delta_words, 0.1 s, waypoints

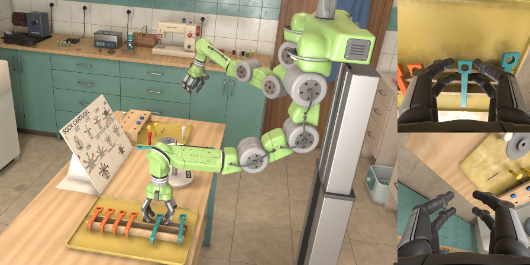R 10 723 2064, -19 96 20, -74 -1 -67, 34, tips 18 -25 146, 18 24 146, -18 25 146, -18 -24 147. L -84 908 1195, 0 100 0, 99 0 -14, 36, tips 18 26 147, 18 -26 147, -18 -26 147, -18 26 147. Base. Camera 1809, 3 43 90, 100 -7 0

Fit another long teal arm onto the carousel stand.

R right 1 up 1 tipaway 0 open 1i500500500m500500500r500500500 L right 1 up 1 tipaway 0 close 1t500500500i500500500m500499500r500500500 B500500500
